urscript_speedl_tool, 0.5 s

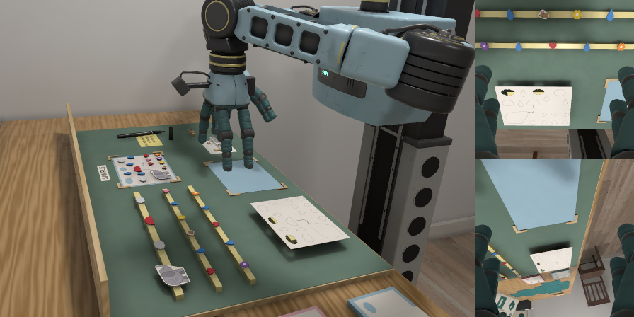R 29 313 1012, 30 85 -43, 93 -17 32, 112, tips 19 -66 131, 19 66 131, -19 66 131, -19 -66 131. L -9 277 735, 0 100 0, -37 0 93, 112, tips 19 66 131, 19 -66 131, -19 -66 131, -19 66 131. Base. Camera 451, 2 37 93, 100 -5 0

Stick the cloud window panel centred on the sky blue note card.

speedl(in_tool([0.065, -0.016, -0.015, 0.19, 0.33, -0.13]), a=5) # right
rq_move(0) # right
set_thumb([0.000, 0.000, 0.000]) # right
set_index([0.000, 0.000, 0.000]) # right
set_middle([0.000, 0.000, 0.000]) # right
set_ring([0.000, 0.000, 0.000]) # right
speedl(in_tool([0.000, 0.001, 0.000, 0.00, 0.00, 0.00]), a=5) # left
rq_move(0) # left
set_thumb([0.000, 0.000, 0.000]) # left
set_index([0.000, 0.000, 0.000]) # left
set_middle([0.000, 0.000, 0.000]) # left
set_ring([0.000, 0.000, 0.000]) # left
set_base([0.000, 0.000, 0.000])
